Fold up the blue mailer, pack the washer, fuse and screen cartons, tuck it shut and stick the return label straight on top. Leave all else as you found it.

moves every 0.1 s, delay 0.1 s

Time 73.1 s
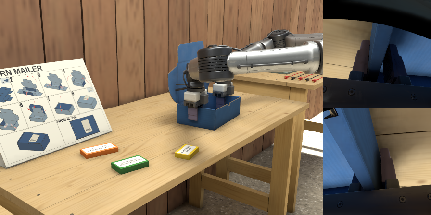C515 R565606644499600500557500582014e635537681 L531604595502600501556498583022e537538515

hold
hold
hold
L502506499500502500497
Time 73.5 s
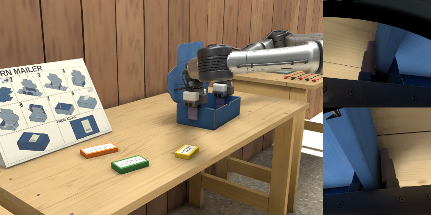C515 R565606644499600500557501582014e635537682 L530604594501600500556500583009e537538515

L502510499
L502514499
L502518499
L502521499500502500509
L503523499500502500500
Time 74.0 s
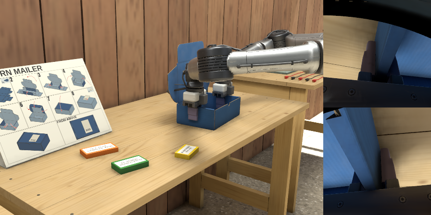C515 R565606644499600500557501582014e635537682 L530605594500600500556500583010e537538515

L503515499
L503516499
L504518499
L504519498
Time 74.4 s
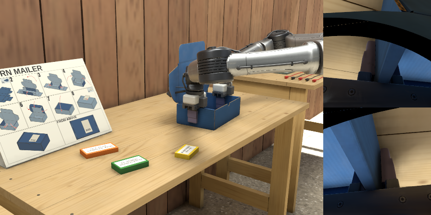C515 R565606644499600500557501582014e635537682 L530607594499600501556500583010e538540515

hold
L504519498499501498510
L504519498499501498504
L504520498
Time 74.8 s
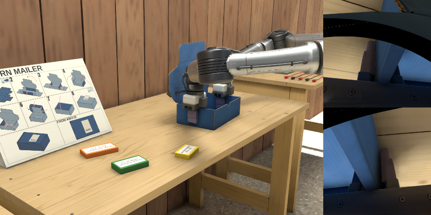C515 R565606644499600500557501582014e635537682 L530607594499600501556500583010e538540515

hold
hold
L503520498
L503519498499501499500
L503513498
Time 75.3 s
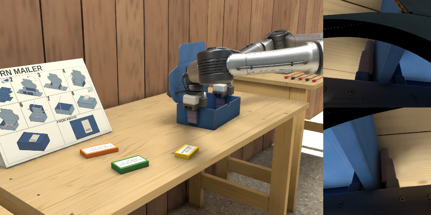C515 R565606644499600500557501582014e635537682 L530607594500600501556499583014e538540515

L503507498
L503506498
L503506498
hold
hold
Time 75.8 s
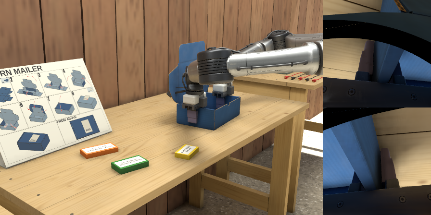C515 R565606644499600500557501582014e635537682 L530607594500600500556500583014e538540515

R503500500500500499526 L503498499500501500526
R503490500 L503488499
R502474500e503483504 L502471499e499483496
R500460501e504474503 L499457500500500500540e498474497
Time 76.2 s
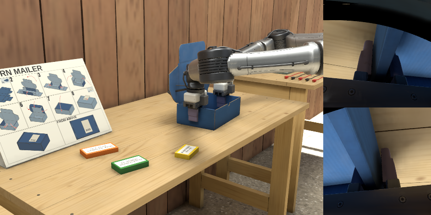C515 R566604644500600500557500582020e635537682 L531603594500600500557500582021e537539514

R500455502 L494453498500498500540
R504458504 L491459493500495500540
R517471514 L480474481500489500534
R530485526 L467487470500482500500
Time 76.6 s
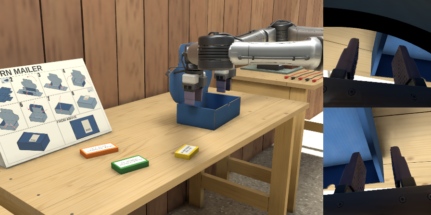C515 R567585646500600500557500582040e637526684 L528585592500600501552499585057e537530511

R538495534500499500500 L458496464500478499500
R540499536e546496522 L455499461500476500500e500498473
R533501530 L453501460499475500500e502498475
R523501521 L453501460499475500500e502499480
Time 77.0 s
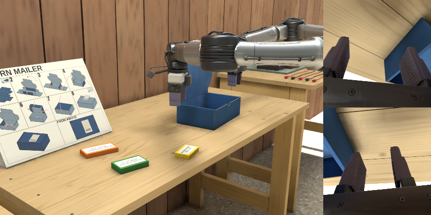C515 R582583660499600500556500583040e654524693 L511583576500600501522499598078e537528500

R511501510 L453501459500475500500e502500482
L452500459500475501500
L453500459500475501500
L454501460500475500500
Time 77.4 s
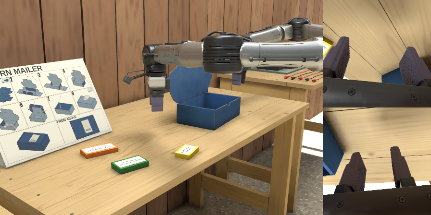C515 R587583664499600500556500583040e661524696 L491583558500600500485500599078e538528492

L454501460500476500500
L456501462500477500500
L465501471500482501500e498500508
L477500481499488501500
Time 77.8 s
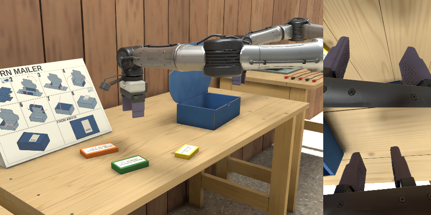C515 R586583664500600500556500583040e661524696 L473583541501600501452500588078e539530491

L488500492499494501500
hold
L500501500500500500500
hold
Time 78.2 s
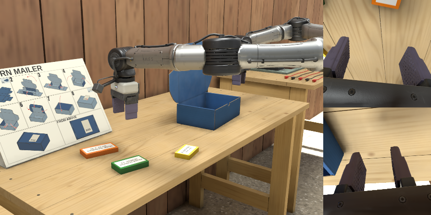C515 R586583664500600500556500583040e661524696 L469583537500600500446500584078e538530494

hold
hold
R499500501
R498500501 L500501501
hold
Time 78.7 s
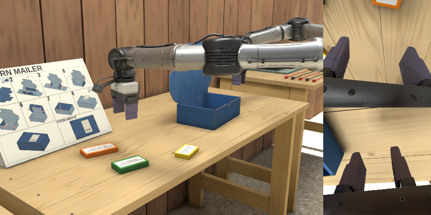C515 R586583664500600500556500583040e661524696 L469583537500600500446500584078e538530494

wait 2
L500500500
L500500498500499500500 B500500499
L500500495 B500500497
L500500492500499500500 B500500495
